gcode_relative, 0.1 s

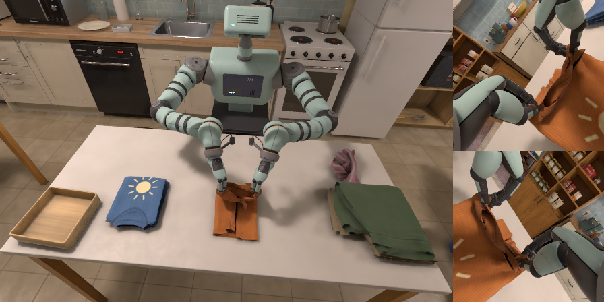R 652 -52 947, 6 2 -100, 95 31 7, 1, tips 13 35 103, 17 49 104, 4 49 104. L 650 73 948, 6 -2 -100, -95 29 -7, 0, tips 15 -37 102, 18 -47 105, 5 -45 103. Base. Camera 1151 -9 1610, -72 -4 -70, -8 100 2

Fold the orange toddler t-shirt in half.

T1 G91 G1 X7.1 Y-0.4 Z-4.4 A0.0 B0.3 C-0.3 S0.0
T2 G91 G1 X7.1 Y0.1 Z-4.5
